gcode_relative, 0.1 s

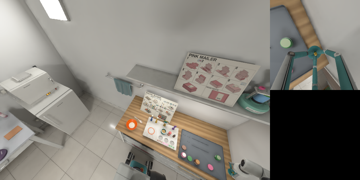R 357 -790 76, 0 -29 -96, -87 -47 15, 9, tips 0 -10 198, 11 7 199, -9 5 199. Base. Camera 52 14 1165, 62 25 -74, 36 -93 -1

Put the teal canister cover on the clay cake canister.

G91 G1 X3.0 Y17.4 Z13.9 A-0.1 B0.3 C2.7 S0.0
M100 (index) -1.8 -1.9 -1.2
M100 (middle) 3.8 -0.5 -1.9
